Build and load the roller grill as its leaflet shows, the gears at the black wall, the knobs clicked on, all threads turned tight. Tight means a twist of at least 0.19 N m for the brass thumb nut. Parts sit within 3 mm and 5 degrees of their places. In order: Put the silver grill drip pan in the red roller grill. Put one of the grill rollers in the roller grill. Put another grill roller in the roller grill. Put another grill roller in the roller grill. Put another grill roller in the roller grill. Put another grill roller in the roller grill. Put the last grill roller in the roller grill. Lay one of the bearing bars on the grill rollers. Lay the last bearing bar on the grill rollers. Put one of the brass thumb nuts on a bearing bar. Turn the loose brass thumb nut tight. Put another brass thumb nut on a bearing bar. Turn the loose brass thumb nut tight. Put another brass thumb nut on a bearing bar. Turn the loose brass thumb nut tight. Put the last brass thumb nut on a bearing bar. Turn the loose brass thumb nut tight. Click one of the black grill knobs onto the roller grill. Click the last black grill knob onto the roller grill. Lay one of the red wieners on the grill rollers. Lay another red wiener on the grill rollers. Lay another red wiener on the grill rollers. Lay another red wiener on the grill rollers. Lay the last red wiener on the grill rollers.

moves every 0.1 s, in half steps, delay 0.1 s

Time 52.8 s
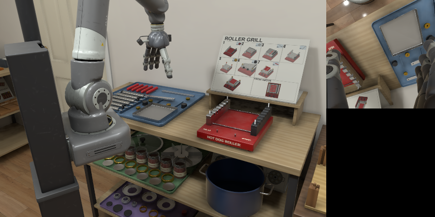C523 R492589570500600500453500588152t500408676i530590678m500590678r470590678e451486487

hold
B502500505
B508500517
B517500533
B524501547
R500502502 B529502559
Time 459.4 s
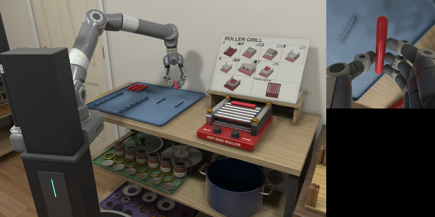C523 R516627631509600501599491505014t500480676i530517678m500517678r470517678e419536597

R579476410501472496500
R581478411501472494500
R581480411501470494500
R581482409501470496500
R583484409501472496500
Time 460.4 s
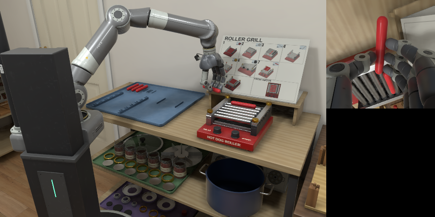C523 R559617581514599510580483558014t500480676i530517678m500517678r470517678e453533571

R583504409505470495500
R579510412505472495500
R571516419503474497500
R558522435503478497500
R538530459503486497500
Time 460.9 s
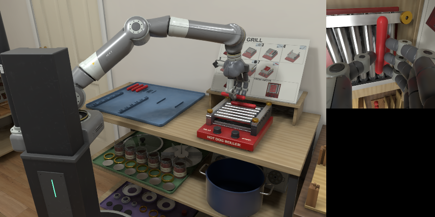C523 R582620554512598517559479578014t500480676i530517678m500517678r470517678e477548549

R520528479502494498500
R507516494
hold
hold
hold
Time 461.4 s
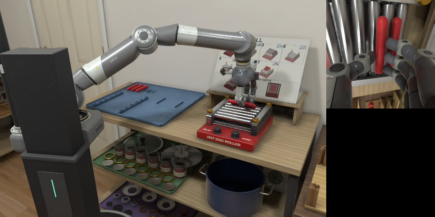C523 R586625550512597519555477581014t500480676i530517678m500517678r470517678e480551546

R500508500
R498516500500498498500
R498520500
R500516500
R500510500
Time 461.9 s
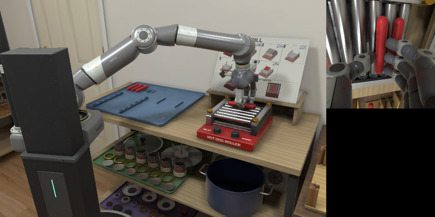C523 R586627550513597519554477581014t500480676i530517678m500517678r470517678e479551547

hold
hold
hold
Rt500506499i500497499m500496499r500497499
Rt500502500i500499500m500499500r500499500
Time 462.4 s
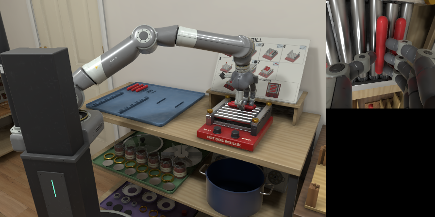C523 R586629550513597519554477581014t500480676i530517678m500517678r470517678e479551547

Rt500499500i500501500m500501500r500501500
Rt500498500i500502500m500502500r500502500
Rt500497500i500504500m500504500r500504500
Rt500496500i500505500m500505500r500505500
Ri500505500m500506500r500506500
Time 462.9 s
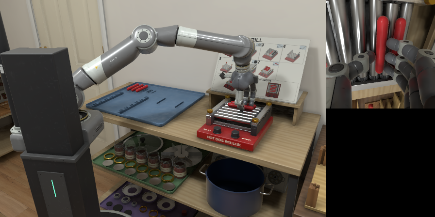C523 R586629550513597519554477581020t500477676i530520678m500520679r470519678e479551547

hold
hold
hold
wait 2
R500496500
R500484500
